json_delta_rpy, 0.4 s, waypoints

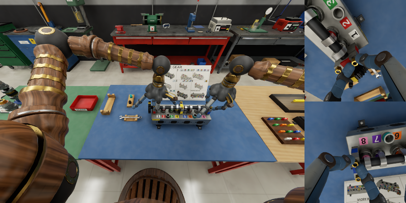R 582 -292 180, 0 0 -100, 71 70 0, 9, tips 0 -14 178, 138 0 165, 0 14 178, -140 0 162. L 522 71 180, -1 8 -100, -94 -34 -2, 9, tips 0 14 178, 139 0 164, 0 -15 178, -133 0 169. Base. Head 10 48. Camera 114 12 689, 65 12 -75, 18 -98 0

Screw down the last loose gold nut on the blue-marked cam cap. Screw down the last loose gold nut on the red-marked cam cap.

{"right": {"position": {"x": -0.1, "y": 0.0, "z": 0.5}, "rotation": {"roll": -0.1, "pitch": 0.1, "yaw": -44.3}, "grip": 0.00, "thumb": {"thumb_x": 0.0, "thumb_y": 7.1, "thumb_z": -4.0}, "index": {"index_x": -7.9, "index_y": 0.0, "index_z": 5.7}, "middle": {"middle_x": -0.2, "middle_y": -9.9, "middle_z": -5.5}, "ring": {"ring_x": 12.7, "ring_y": 0.0, "ring_z": 8.3}}, "left": {"rotation": {"roll": -1.9, "pitch": 3.1, "yaw": -41.8}, "grip": 0.00, "thumb": {"thumb_x": 0.0, "thumb_y": -7.3, "thumb_z": -3.5}, "index": {"index_x": -12.9, "index_y": 0.0, "index_z": 8.7}, "middle": {"middle_x": 0.2, "middle_y": 11.5, "middle_z": -6.2}, "ring": {"ring_x": 3.0, "ring_y": 0.0, "ring_z": 1.8}}, "base": {"forward": 0.1, "left": 0.0, "turn_left": 0.0}}
